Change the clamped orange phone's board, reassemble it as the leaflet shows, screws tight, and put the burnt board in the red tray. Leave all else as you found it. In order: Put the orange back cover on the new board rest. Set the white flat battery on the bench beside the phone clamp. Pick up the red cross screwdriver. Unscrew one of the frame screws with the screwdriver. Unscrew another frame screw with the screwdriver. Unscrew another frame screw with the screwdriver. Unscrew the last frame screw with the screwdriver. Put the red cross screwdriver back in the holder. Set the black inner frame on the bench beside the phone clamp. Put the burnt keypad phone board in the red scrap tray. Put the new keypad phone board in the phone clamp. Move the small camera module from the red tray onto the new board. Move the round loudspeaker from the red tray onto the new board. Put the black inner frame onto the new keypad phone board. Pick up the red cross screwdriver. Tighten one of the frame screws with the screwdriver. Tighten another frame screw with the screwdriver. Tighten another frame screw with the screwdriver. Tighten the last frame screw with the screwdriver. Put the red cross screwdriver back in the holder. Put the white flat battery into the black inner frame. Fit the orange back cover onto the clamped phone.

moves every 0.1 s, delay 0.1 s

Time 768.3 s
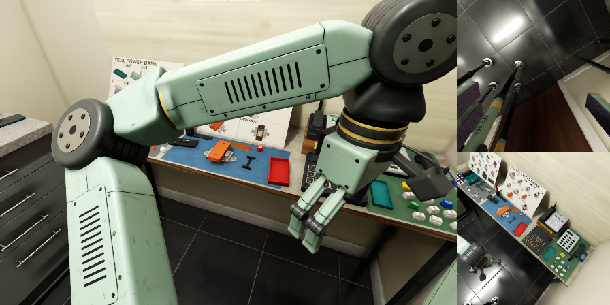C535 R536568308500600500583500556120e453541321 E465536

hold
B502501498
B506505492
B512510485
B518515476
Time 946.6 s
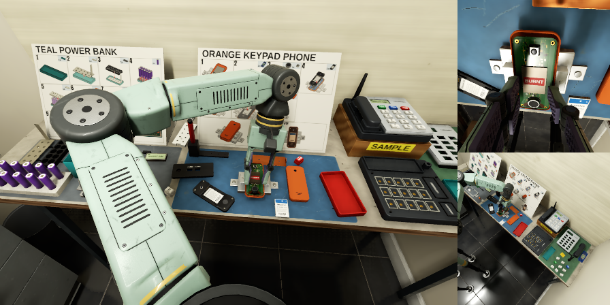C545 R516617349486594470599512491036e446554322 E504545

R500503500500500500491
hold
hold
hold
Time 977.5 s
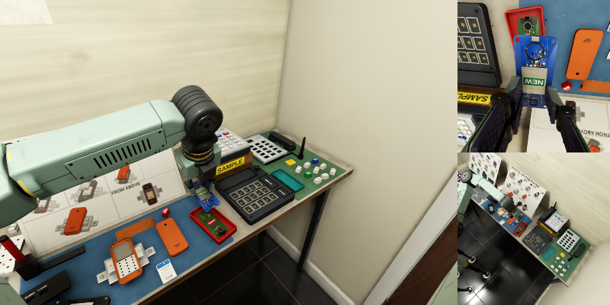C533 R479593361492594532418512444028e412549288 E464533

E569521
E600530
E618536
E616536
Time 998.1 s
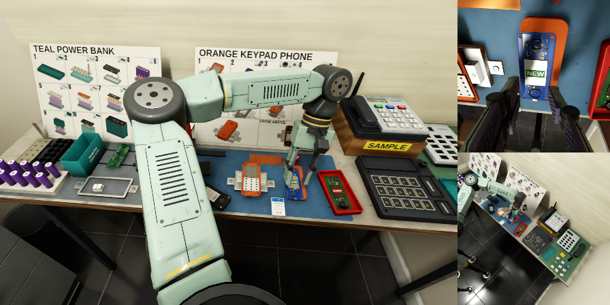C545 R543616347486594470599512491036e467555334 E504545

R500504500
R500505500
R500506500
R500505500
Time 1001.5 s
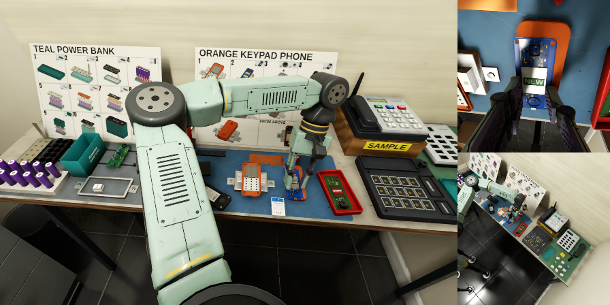C545 R543620347486595471599512491029e467558334 E504545

R499486500
R496481500
R491480500
R483485501
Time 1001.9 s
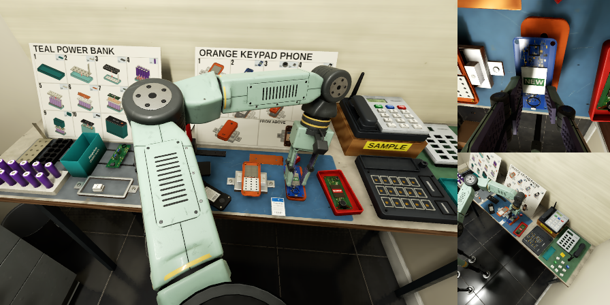C545 R542616347486595471599512491029e466555333 E504545

R476490502
R471494502
R469496502
R469499502
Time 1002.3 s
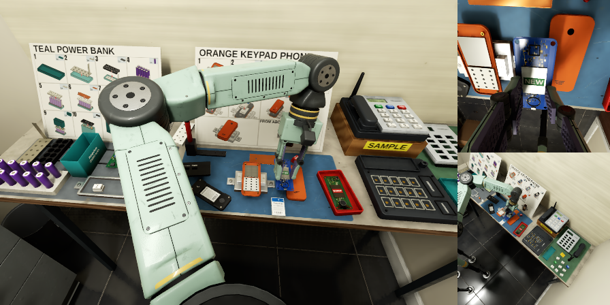C545 R533611348486595471599511491029e459553330 E504545

R469502502
R470505502e480500487
R473507502
R479509502
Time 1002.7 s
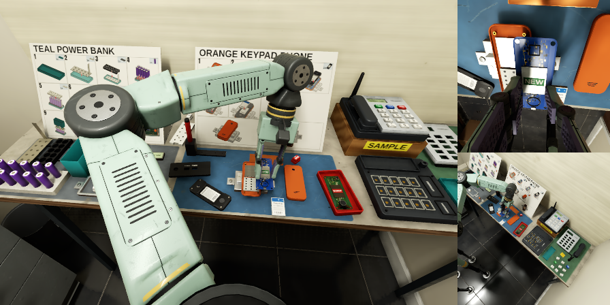C545 R520611349486595471599511491029e449554324 E504545

R485510501
R493508501
R497506500
R500503500
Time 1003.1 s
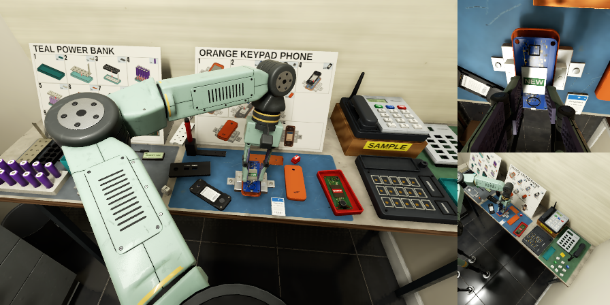C545 R514615350486595470599512491029e444555321 E504545

hold
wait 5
R500501500
hold
R500502500
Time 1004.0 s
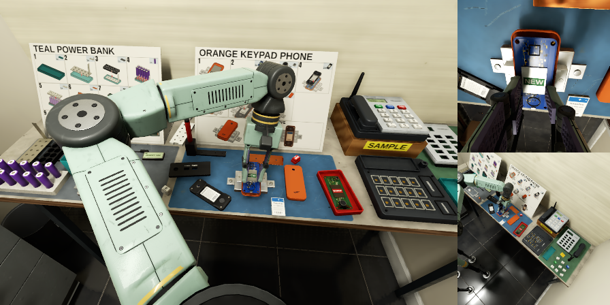C545 R514616350486595470599512491029e444556321 E504545

R500502500
R500502500
hold
R500501500
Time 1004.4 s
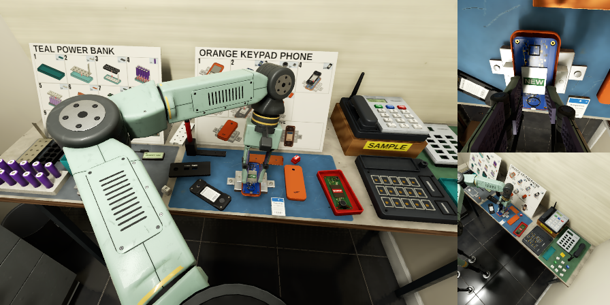C545 R514616350486595470599512491029e444556322 E504545

hold
hold
R500501500500500500510
R500501500500500500508
hold
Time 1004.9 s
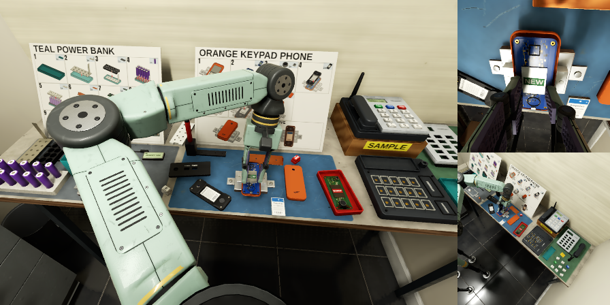C545 R514617350486595471599512491031e444556322 E504545

hold
hold
hold
R500496500
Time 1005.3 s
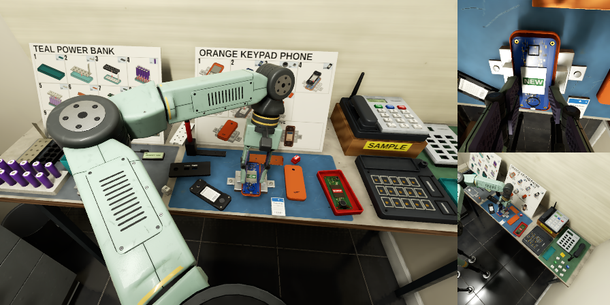C545 R514617350486595470599511491037e444556322 E504545

R501490500500499500475
R508483501501494500500
R518479501502487500500
R533481503505477499500
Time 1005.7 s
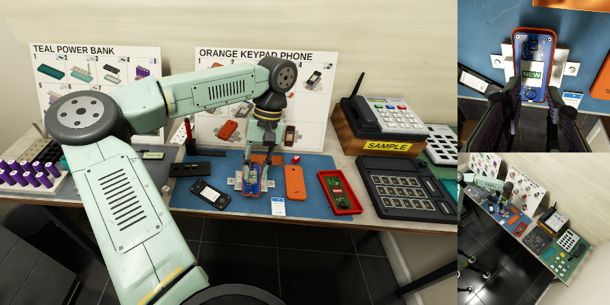C545 R517610350489595471599511500025e446553322 E504545

R546486504507467499500
R554492504509461499500
R557497505509459500500e524491512
R557500505509459501500e528499516
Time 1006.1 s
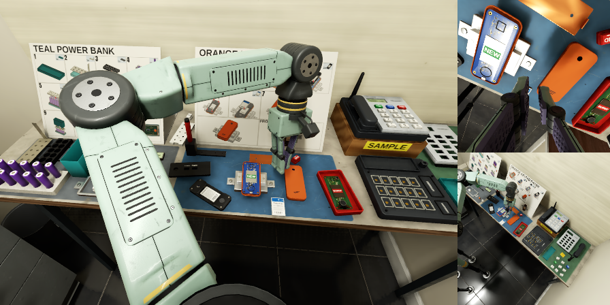C545 R535606351501598479590509543012e452548324 E504545

R557502505509459502500e534501518
R557503505508458504500e541499518
R557505505508458505500e548499518
R550511505507463505500e548499515
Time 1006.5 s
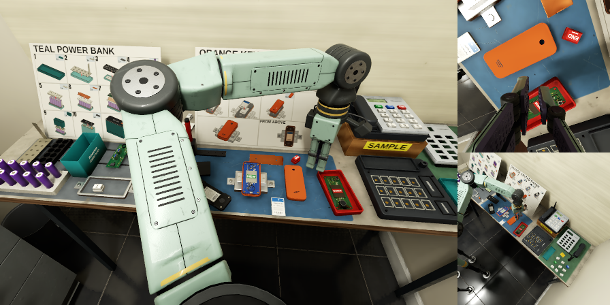C545 R558607353505600492549505587012e466547331 E504545

R542517504505469504500e543505513
R527521503503480503500e528515511
R514524501502490501500e514517508
R504520501501496500500e504512504
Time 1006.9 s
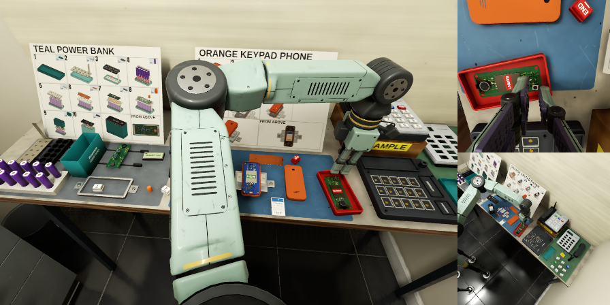C545 R574616354500600499513501599012e485552337 E504545

R501513500501499500500e500507502
R500506500
hold
hold
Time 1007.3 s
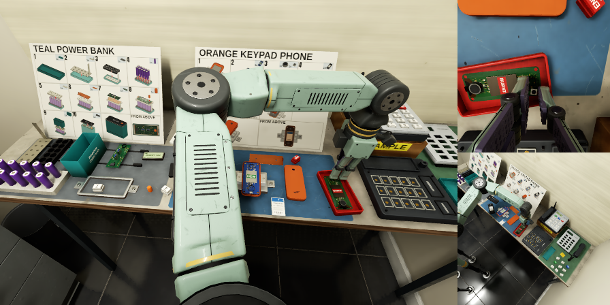C545 R574619354500600500512500599012e485553338 E504545

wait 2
R500501500
hold
R500503500500501500500
R500504500
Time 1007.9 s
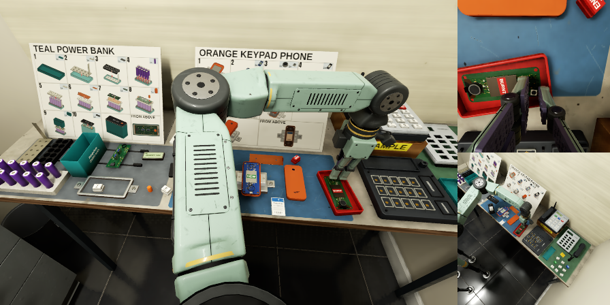C545 R574619354500600500512500599012e485553338 E504545

R500505500500501500500
R500505500
R500505500
R500505500
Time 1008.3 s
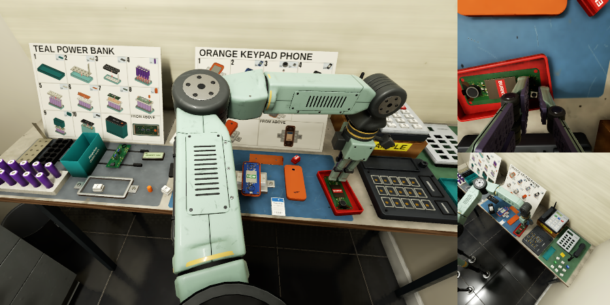C545 R574621354500600500513500599012e485554338 E504545

R500504500
R500504500
R500503500
R500502500
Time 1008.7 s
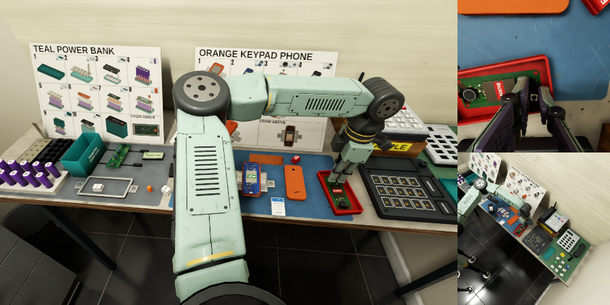C545 R574623354500600500513500599012e485555338 E504545

R500500500
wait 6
R500501500500500500496
hold
hold
hold
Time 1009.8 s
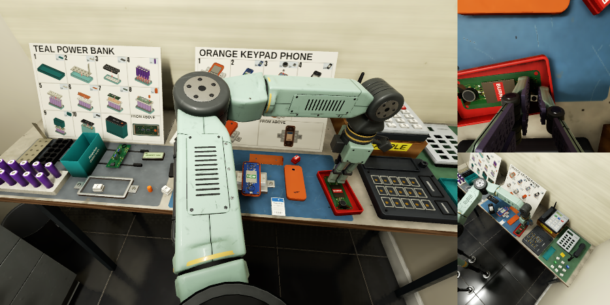C545 R574623354500600500513500599009e485555338 E504545

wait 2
R500498500
R500495500
R500486500
R499478500
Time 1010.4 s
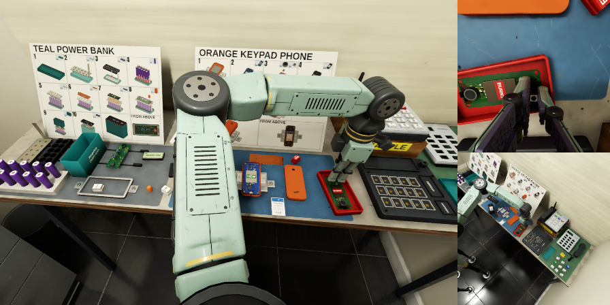C545 R574622354500600500513500599009e485555338 E504545

R494472501
R486472502
R472476504
R458482505
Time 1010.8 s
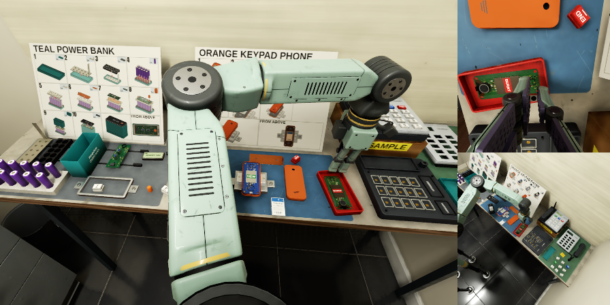C545 R570611355500600500513500599009e483550336 E504545

R447490507500499500500
R442496507
R441499507499499500500
R441501507
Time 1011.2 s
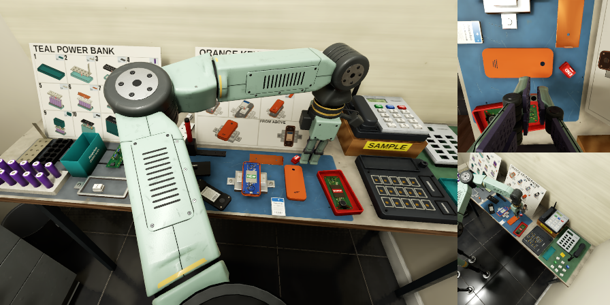C545 R548607358501600501512499599009e464548330 E504545

R441502508499499501500
R442504507500498501500
R447509506
R454514505
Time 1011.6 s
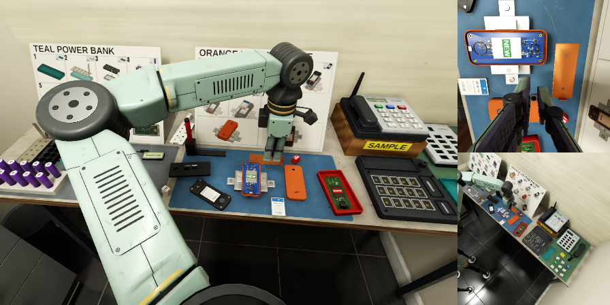C545 R524608361501600500510500599009e446550320 E504545

R469518504
R485519502
R494514501
R498508501
